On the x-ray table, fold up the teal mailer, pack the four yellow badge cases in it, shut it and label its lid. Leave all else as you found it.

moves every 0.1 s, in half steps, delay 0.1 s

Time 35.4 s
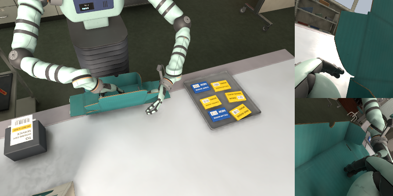C554 R466687383505600494594497534081t512493602i518589604m504587606e375644401 L503681373411536474472500596081t512512603i518412605m503410605e550647476

Rt500501500 L475506475500500502500t501500500
Rm501496501 L490502490
Lt501499501
Rm501497502 Lt501498501
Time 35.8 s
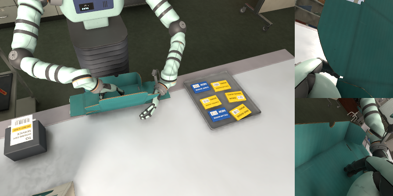C554 R466687383505600494594498534081t513493602i518589604m504587605e375643401 L497682368409534474473500596081t513513602i518412605m503410605e545650471

hold
Rt500501500m500498502 Lt500497501
hold
Rt501501500m500499501 L496500496
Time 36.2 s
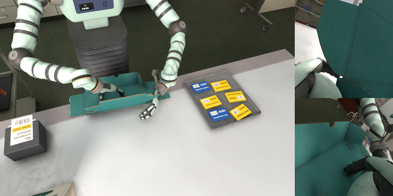C554 R465687383505600494594497534081t513493602i518589604m504587606e375644401 L497682368410534474473500596081t514511603i518412605m503410605e545650471

L493504488
Rm500499501 L491504484t499499500
Rm500500501 L495502488
hold
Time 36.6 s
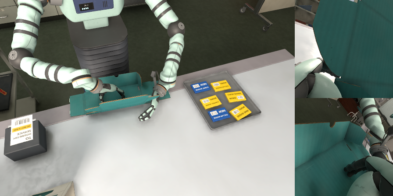C554 R465687383505600494594497534081t513494602i518589604m504588606e375644401 L496683366410534474473500596081t513510603i518412605m503410605e543651469

Rm500500501
Rm500501501
Rt502500501
L504496506
Rm500502500 L513490523e515504523
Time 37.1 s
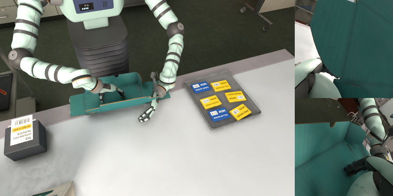C554 R465687383505600494594498534081t513494602i518589604m504588606e375643401 L496683365410534474472500596081t513510603i518412605m503410605e542651469

R498508502t502500500 L530486535500498498500t500499500e526500535
R498492502 L552486539502498492500t500498500e540484538
R500466502m500502501 L568484539502500490500t500499500e542472538
R500432502t499497501m500501500 L576484540502500490500t500501500
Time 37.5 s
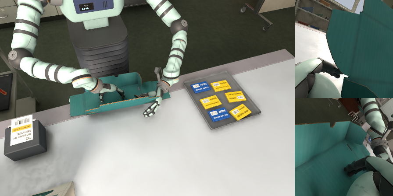C554 R465686383503600494594499534081t514494603i518589604m503590606e375642400 L505681372411538473471500596081t513509603i518412605m503410605e552648478

R494416504502504498500t499495501 L574482538
R486428507506510490500t499496500m500499499 L559486531
R476450507509520482500 L537488522498504496500
R466474506515532473500 L511490515494512490500
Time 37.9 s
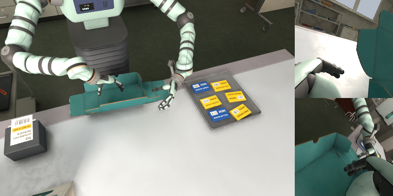C554 R464671384506600496595496531081t513490603i518589604m503590605e371636398 L519679379413541473471500596081t513510603i518412605m503410605e556645484

R458490508520538467500 L495488512491522482500
R453498510520540465500 L487486513485532473500
R455498512520540465500 L485484517482538467500
R455498512520542463500 L485484519482540467500
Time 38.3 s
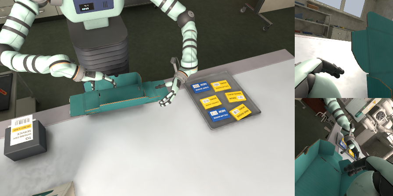C554 R457668385529596503596471502081t513489603i518589604m503589605e354642406 L520677382416551484487510599081t513511603i518412605m503410605e556644484

R455500512520542463500 L485482521480542465500
R457500512520542465500 L485482521480542465500
R457500514520542465500 L485484519482542465500e503476476
R457500514520540463500 L485482519482542465500e503474476
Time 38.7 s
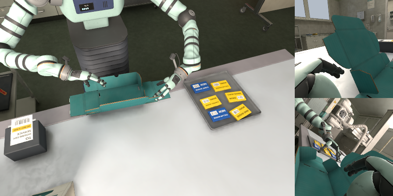C554 R448667388554584504580449468081t513489603i518589604m503589605e339651422 L517674387430571499523524594081t513511603i518412605m503410605e557641481

R459500514520540463500 L485482521482542467500e503478480
R459500516520542463500 L483484523482542467500e503478482
R459500516520542465500 L483484523480542465500
R459498514520542465500 L485484523480542465500
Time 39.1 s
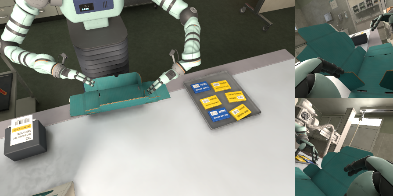C554 R440666390575566495550438439081t513489603i518589604m503589605e335665446 L515672392452587506558526577081t513511603i518412605m503410605e558636478

R459500514520544465500 L485486523482540465500
R459502514520544465500 L483486523482540467500
R465508512517538469500 L483484523482542467500
R482522505513528477500 L481486521482540467500
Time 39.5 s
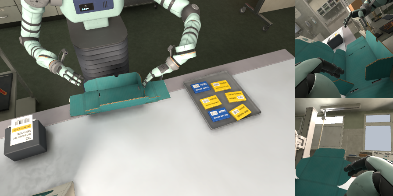C554 R431666393586546477510441420081t513489603i518589604m503589605e346676476 L512669396478598503584517551081t513511603i518412605m503410605e559631475

R498538496507518486500 L471488511485534471500
R511552488502508494500 L452492492491522482500
R515556487 L435496475494512490500
R513544489 L424498462
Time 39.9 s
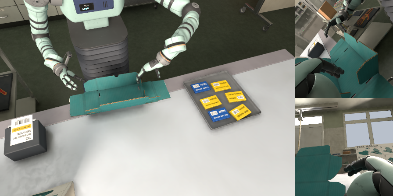C554 R430673392587537467491446416081t513489603i518589604m503589605e353678485 L506668398499600494596503527081t513511603i518412605m503410605e557628471

R508528494 L420506458
L424522466
R500500502 L435542477
L459566488
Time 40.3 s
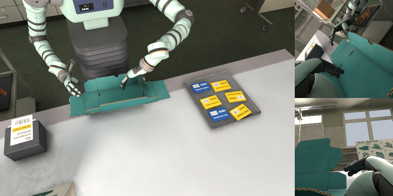C554 R432681390587537467491446416081t513489603i518589604m503589605e352678481 L488672389501600494597501525081t513511603i518412605m503410605e545632457

L480572497
L492558502498500500500
L500540502
L500524502
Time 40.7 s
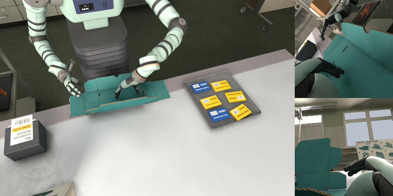C554 R432681390587537467491446416081t513489603i518589604m503589605e352679481 L483685387501600494597501525081t513511603i518412605m503410605e542639457

L500514502
hold
hold
Li501498499
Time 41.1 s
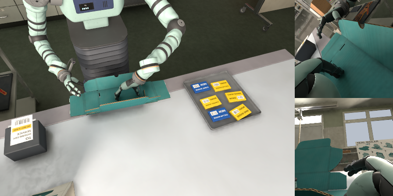C554 R432680390587537467491446416081t513489603i518589604m503589605e352678481 L483687387499600492597502525081t512511603i517412605m503410605e541641457

hold
R500498498 Li501497499
R500498496
Li500496498
Lt500498500i500498499
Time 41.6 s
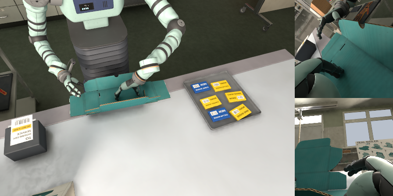C554 R432681389587537467491446416081t513489603i518589604m503589605e352679481 L483687387499600492597503525081t513511603i518411604m503411605e541641457

Li499500500m500499502
hold
Li500499500
Lt501497501
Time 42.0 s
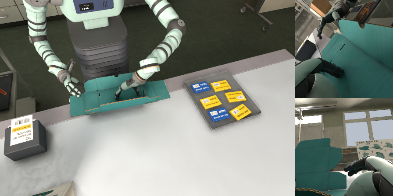C554 R432680389587537467491446416081t513489603i518589604m503589605e352679481 L483687387499600492597503525081t513511603i517411604m503410605e541641458

Lt501496501
Lt501495501
Lt501494502
Lt501494501
hold
R500494492 Lt501495501
R505486474502500500500 Lt500496500
R514478461 Lm500501500
